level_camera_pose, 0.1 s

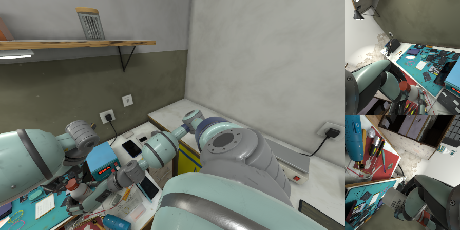R -331 487 189, -92 27 30, -26 17 -95, 41, tips 15 16 124, 21 73 125, 4 71 125, -12 69 122. L -336 410 192, 0 100 -1, 92 1 39, 23, tips 15 -28 124, 23 -66 125, 7 -66 126, -10 -42 57. Camera 653, 1 56 83, 100 -1 0
R417622297408527530474517405041t500500500i500500500m500500500r500500500 L416603298500600499592501539023t500500500i500500500m500500500r500500500

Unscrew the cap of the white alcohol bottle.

R417622297408527530474517405026t501530493i499483496m500492498r500495499 L416602298499600499569501573008t502474490i498513496m499516494r500499499
